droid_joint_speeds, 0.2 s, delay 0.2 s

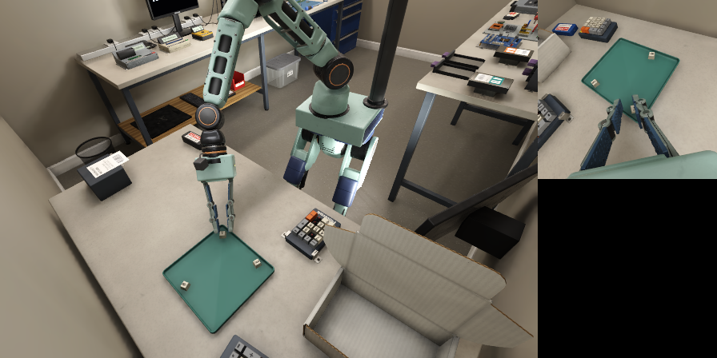R joints 39 39 33 107 37 20 90, 628 -3 54, 48 41 -78, 64 -77 0, 24. Torso joints 322. Base. Camera 888 382 642, -55 -45 -70, -58 81 -7

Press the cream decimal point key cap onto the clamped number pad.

[0.00, 0.01, 0.00, -0.01, 0.00, 0.01, 0.00, 0.83, 0.000, 0.000, 0.000, 0.00]
